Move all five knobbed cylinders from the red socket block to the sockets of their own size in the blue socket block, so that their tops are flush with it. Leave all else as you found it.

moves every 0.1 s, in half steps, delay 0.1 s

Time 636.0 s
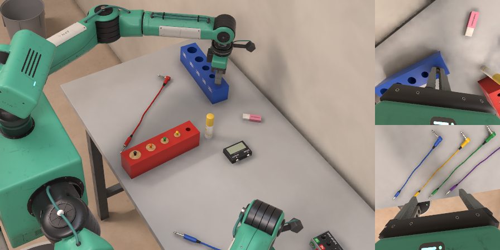C547 R548810424499600500549500413110e499771345 L537830609500600500481500402009e444777614

hold
hold
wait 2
L497500500498500499519
hold
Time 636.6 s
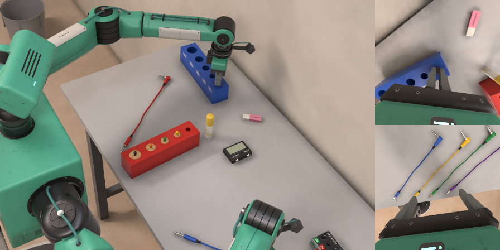C547 R547810424499600500549500413110e499771345 L537830609500600500481500402009e444778614

hold
hold
L497494500
L497478500
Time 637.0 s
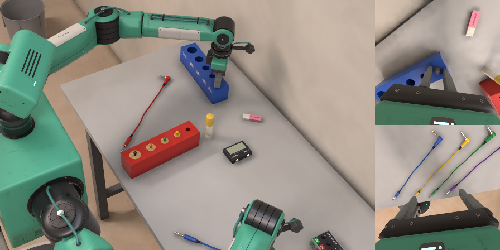C547 R548810424499600500549500413110e499771345 L537830609500600500481500402028e443778614

L497462498
L488452483e500472503
L476454466
L462464445
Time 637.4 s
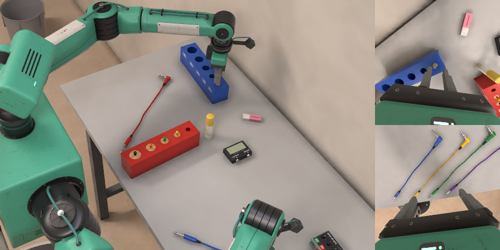C547 R548810424499600500549501413110e499771345 L535822605500600500481500402028e442773616

L452478428
L449490420
L448496417
L448498417e492500507
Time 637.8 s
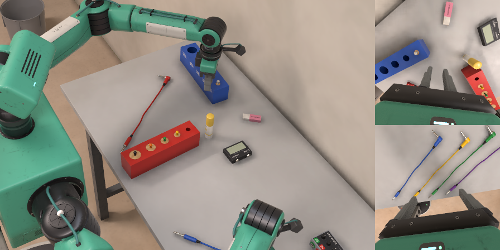C547 R547810424499600500549501413110e499771345 L525819589501600500481500402028e437773619

L447498415e495498504
L447498415e499500502
L445500417499500502500
L447500418
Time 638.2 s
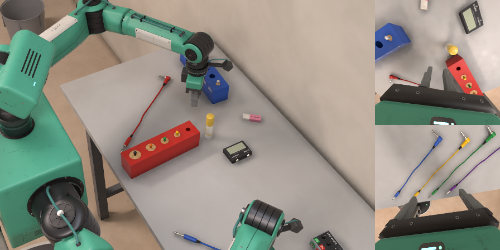C547 R547810424499600500549500413110e499771345 L514819570500600500481500402028e435773620

L450504418
L455510427
L463518441
L472524458
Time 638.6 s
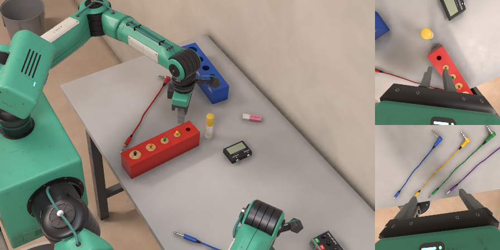C547 R547810424499600500549501413110e499771345 L505822555500600500481500402028e437775619

L481526475
L489522489
L494516495500500500500e501502498
Re503500502
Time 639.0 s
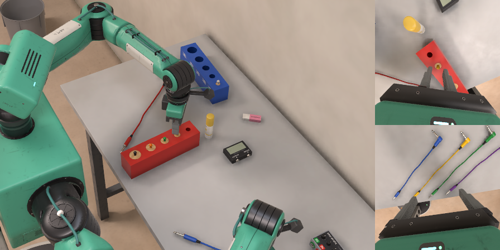C547 R548810424499600500549500413110e499770345 L502827551500600500481500402028e438777618

hold
hold
hold
L500510500
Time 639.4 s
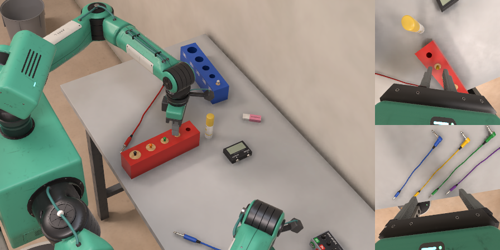C547 R548810424499600500549500413110e499771345 L502827551500600500481500402028e438777618

L503518500
L501518498
L500512500
L497506500
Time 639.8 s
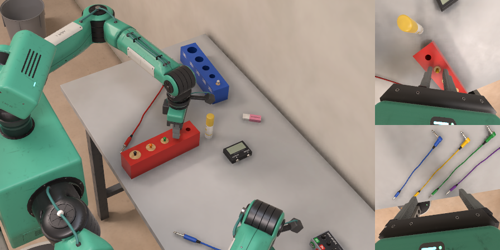C547 R548810424499600500549500413110e499771345 L503830551500600500481500402028e439779618

hold
hold
hold
L497500500500500500472
hold
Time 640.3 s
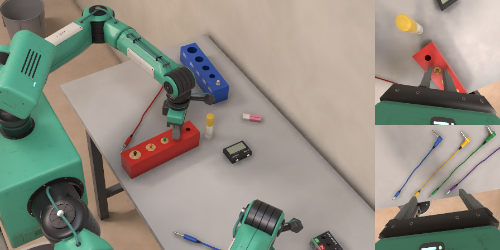C547 R548810424499600500549500413110e499771345 L503831551500600500481500402026e439780618

hold
hold
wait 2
L497474500e504480498
L499446502
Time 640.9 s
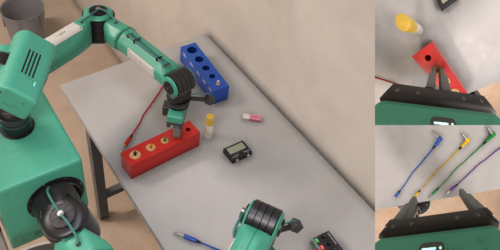C547 R548810424499600500549500413110e499771345 L503831551500600500481500402009e439778618

L499414502
L499400504
L507410523
L519436548
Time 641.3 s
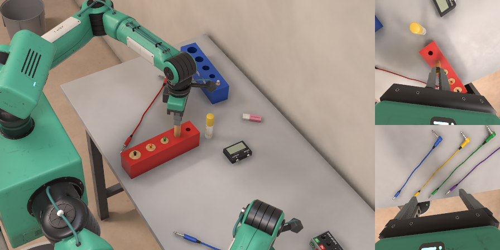C547 R547810424499600500549500413110e499771345 L503812551500600500481500402009e439769618

L529462573
L535482588e480488512
L539494593
L539498593
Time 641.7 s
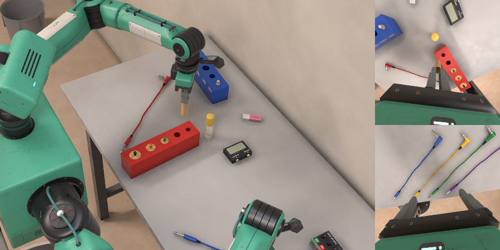C547 R547810424499600500549500413110e499771345 L510805568499600500481499402009e435766620

L539500593
L540500595
L540500595
L539500593e506494495
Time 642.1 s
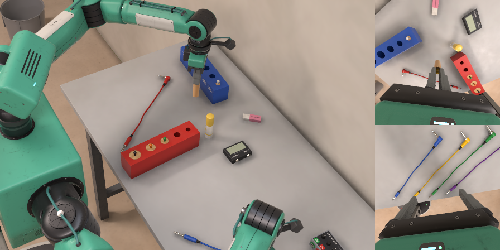C547 R548810424499600500549500413110e499771345 L519805588499600499481499402009e434767621

L539500593
L538500591
L535510583
L529516571
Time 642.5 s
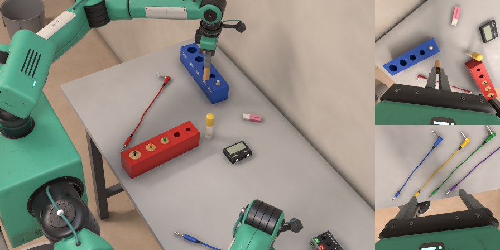C547 R547810424499600500549500413110e499771345 L528805608499600499481499402009e438766618

L521522552
L513524533
L505522516
L501516506
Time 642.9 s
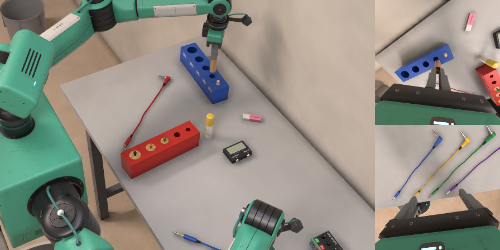C547 R548810424499600500549500413110e499771345 L533810618499600500481500402009e440768617

hold
hold
hold
hold
hold
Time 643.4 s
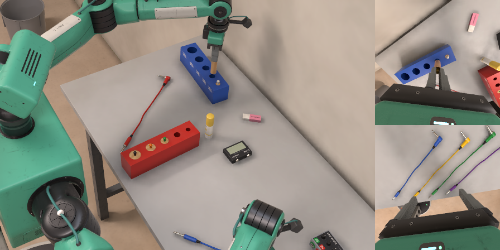C547 R548810424499600500549500413110e499771345 L533812618500600500481500402009e440769617

hold
L496500502
L494504501
L494508501
L494510501
L496508502
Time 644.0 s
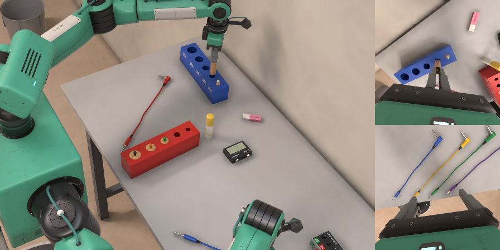C547 R547810424499600500549500413110e499771345 L532814618500600500481500402009e440770617

L496508502
L497508500
L497508500
L497508500
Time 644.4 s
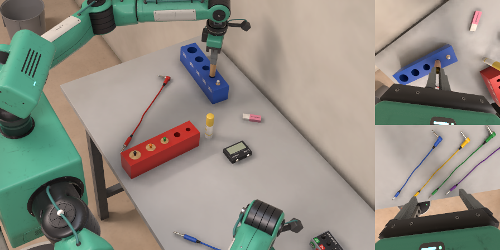C547 R548810424499600500549500413110e499771345 L532816619500600500481500402009e440771617

L496510499
L496510499
L497508500e502500497
L497506500e502498497
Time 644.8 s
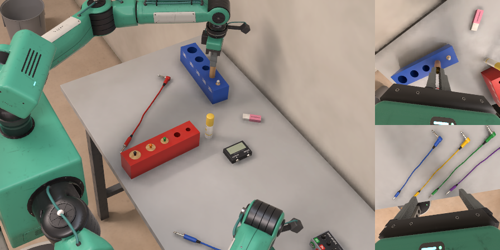C547 R548810424499600500549500413110e499771345 L532818619500600500481500402009e439772618

hold
hold
hold
hold
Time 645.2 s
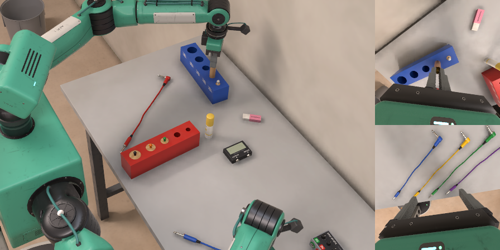C547 R548810424499600500549500413110e499771345 L532819619500600500481500402009e439771618

L497514500
L497530500
L497544500
L497548500
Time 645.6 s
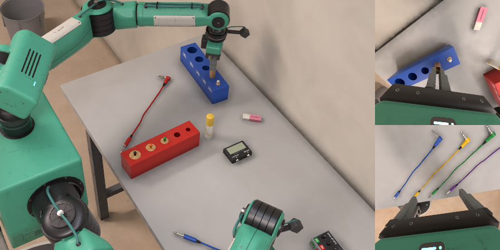C547 R548810424499600500549500413110e499771345 L532825619500600500481500402009e439775618

L497540500
L497522500
L497508500
hold
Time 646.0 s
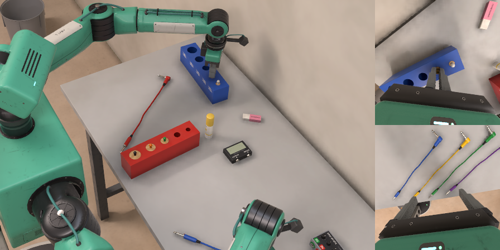C547 R547810424499600500549500413110e499771345 L532830619500600500481500402009e439778618

hold
hold
L497502500500500500519
hold
hold
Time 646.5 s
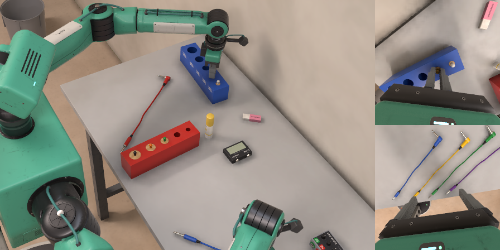C547 R548810424499600500549500413110e499771345 L532831619500600500481500402028e439778618

L497496500
L497486500
L497470500
L492456491
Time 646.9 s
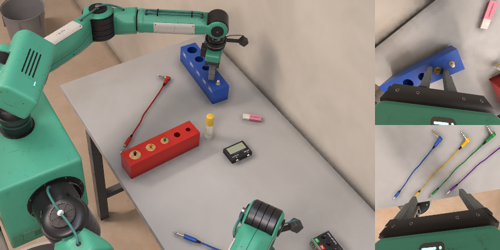C547 R548810424499600500549500413110e499771345 L532829619500600500481500402028e439777618

L482452474e492476507
L471458449e482476514
L458472427
L451486414
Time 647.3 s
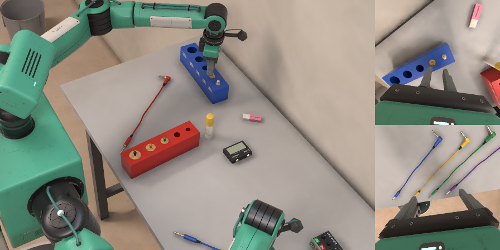C547 R547810424499600500549501413110e499771345 L528821610500600501481501402028e435772621

L449494410
L449498410
L450498408
L448498407e495500504
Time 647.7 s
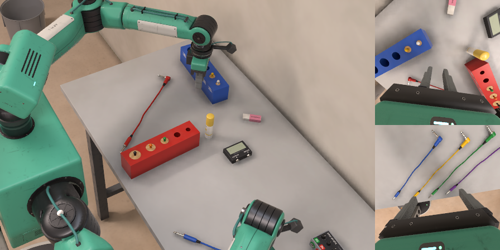C547 R548810424499600500549501413110e499771345 L518820591500600501481501402028e431774623

L448498407
L449498410
L449498410
L450500408
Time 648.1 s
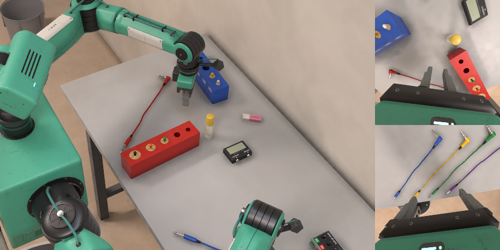C547 R547810424499600500549501413110e499771345 L507819571500600501481501402028e431774623

L450500408
L452506415e525500484
L458514427
L469520443
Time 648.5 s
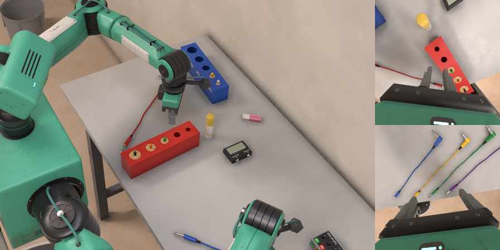C547 R548810424499600500549501413110e499771345 L497821552500600501481501402028e436774620

L477526462
L486526479
L492520491
L497512498
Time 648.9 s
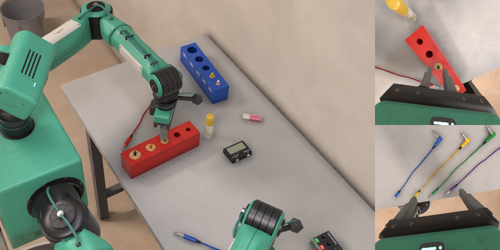C547 R548810424499600500549500413110e499771345 L493826544500600500481500402028e438777618

L497504500
hold
hold
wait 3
L497508500
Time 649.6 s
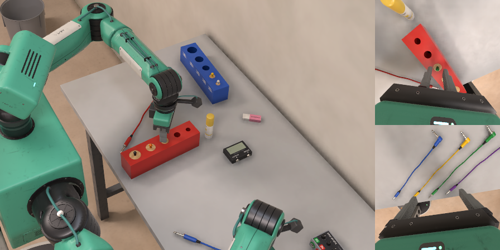C547 R547810424499600500549500413110e499771345 L493827544500600500481500402028e438778618

L497516500
L497516500
L499510502
L499506502
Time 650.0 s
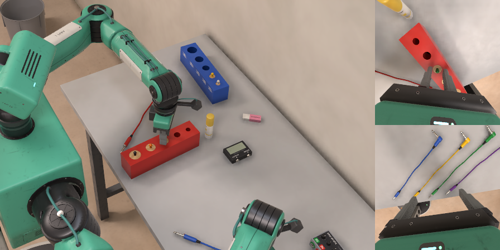C547 R548810424499600500549500413110e499771345 L493831544500600500481500402028e438780618

hold
hold
hold
L497498500498500499472
hold
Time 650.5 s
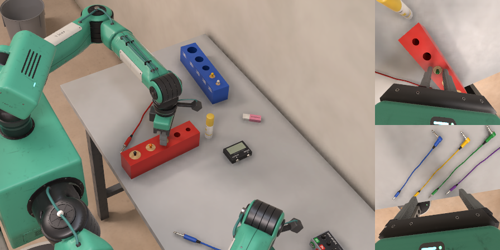C547 R548810424499600500549500413110e499771345 L493831544500600500481500402018e437780619

hold
hold
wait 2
L497474500
L497446500
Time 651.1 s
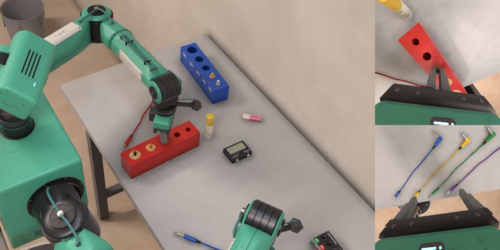C547 R548810424499600500549500413110e499771345 L493829544500600499481499402009e437779619

L497416500
L498400506
L509410527e492448504
Re503498502 L519434553
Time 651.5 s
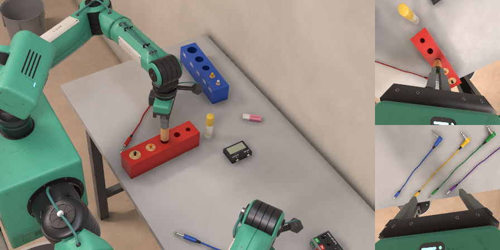C547 R547810424499600500549501413110e499772345 L494810547500600500481500402009e437769619

L528462578
L535482595
L537498602
L540498602
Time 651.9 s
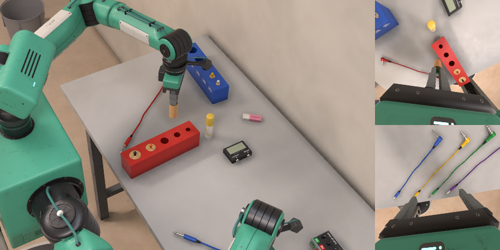C547 R547810424499600500549500413110e499771345 L502805566500600499481499402009e430767623

L538500601
L538500601
L538500601501498498500
L539500603
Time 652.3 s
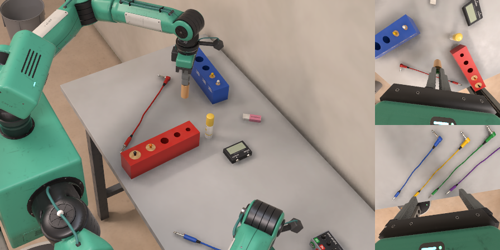C547 R547810424499600500549500413110e499771345 L511805588500600499482499402009e427768625

L540500602
L540500602e516494492
L538502601e517492491
L538502598e529494485
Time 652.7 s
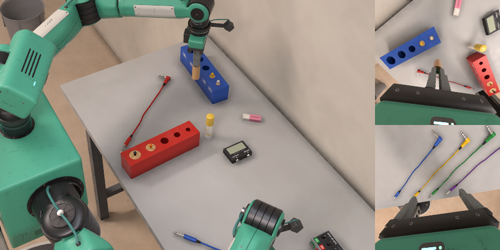C547 R548810424499600500549500413110e499770345 L519806610500600499482499402009e429767624

L535508588e532498482
L530514576501498498500
L521518554
L511524534
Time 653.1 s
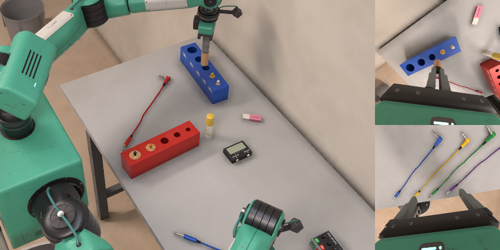C547 R548810424499600500549500413110e499772345 L526809626500600498483498402009e434768621

L506522518
L502516507
L499508502
hold
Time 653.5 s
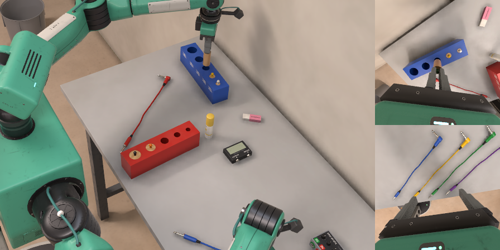C547 R548810424499600500549500413110e499772345 L527812629500600499483499402009e435770621

hold
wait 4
L497502500
L496506499
L496508499
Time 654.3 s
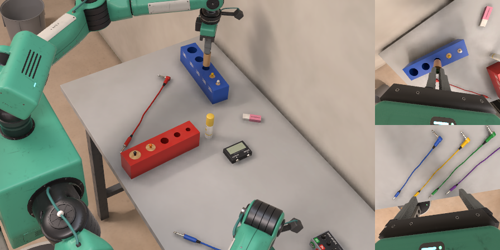C547 R548810424499600500549500413110e499772345 L527813629500600499483499402009e435770621

L497508500
L497510500
L497510500
L497508500
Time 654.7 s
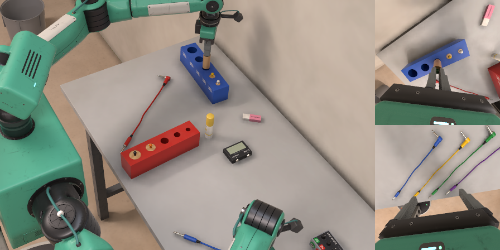C547 R548810424499600500549500413110e499772345 L527816629500600499483499402009e434771621

L497508500
L497510500
L497510500
L497508500
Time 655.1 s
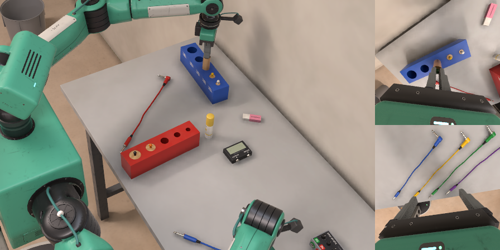C547 R547810424499600500549500413110e499772345 L527818629500600499483499402009e434772621

hold
hold
hold
L497512500
L497530500
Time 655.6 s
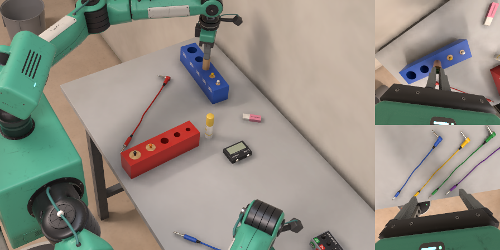C547 R547810424499600500549500413110e499772345 L527819629500600499483499402009e434773621

L497544500
L497548500e507516498
Re503494502 L498538499e505512496
L497520500
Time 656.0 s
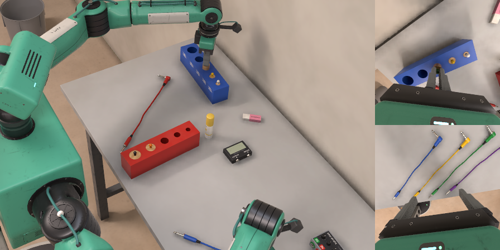C547 R548810424499600500549500413110e499771345 L527829629500600499483499402009e434777621

hold
L497504500
hold
hold
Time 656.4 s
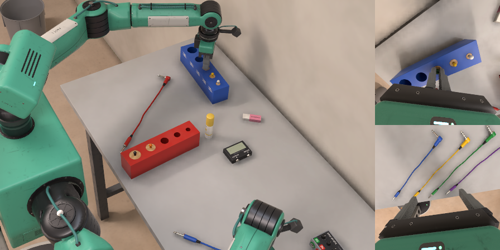C547 R547810424499600500549500413110e499771345 L527830629500600499483499402009e434778621

L497500500500500500519
hold
hold
hold
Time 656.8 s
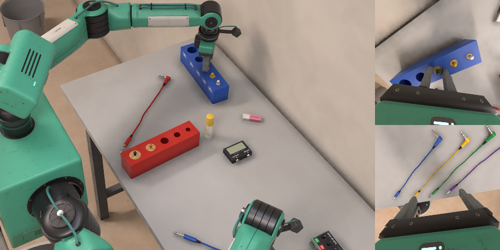C547 R548810424499600500549500413110e499771345 L527831629500600499483499402028e434778621

L497488500
L497470500
L491456488
L482450468
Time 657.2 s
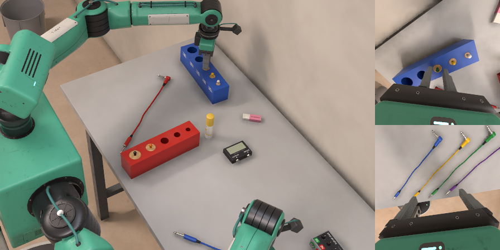C547 R548810424499600500549500413110e499771345 L527826628500600499483499402028e434776621

L469456443
L457474421502500501500
L451488406e469496517
L449496402
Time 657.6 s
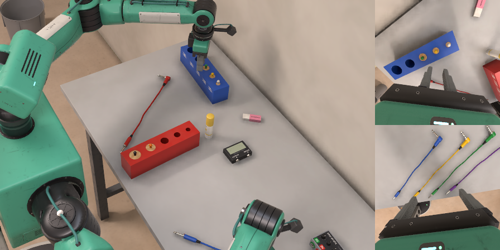C547 R547810424499600500549500413110e499771345 L519819612500600501483501402028e427774625

L448498401
L449498400498502499500
L449498400
L448500401
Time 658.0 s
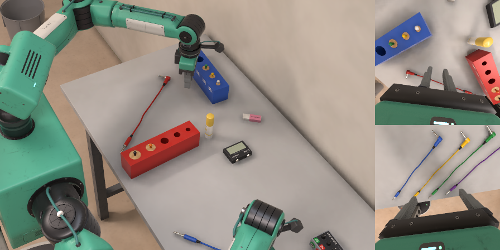C547 R547810424499600500549500413110e499771345 L508819590501600501482501402028e423775627

L448500401e508498496
L449500400
L450498401
L449498400
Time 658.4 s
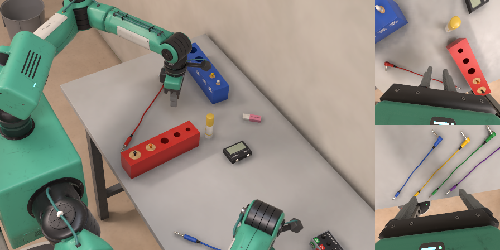C547 R547810424499600500549500413110e499772345 L498819569501600501482501402028e425775626

L449500400
L449502400499502502500
L452506409
L457512421
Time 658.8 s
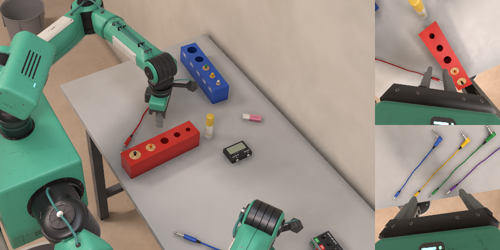C547 R548810424499600500549500413110e499772345 L488820548500600501481501402028e433776622

L468520440e530504481
L479526458e522512484
L486526476e511514493
L490522490e505516494
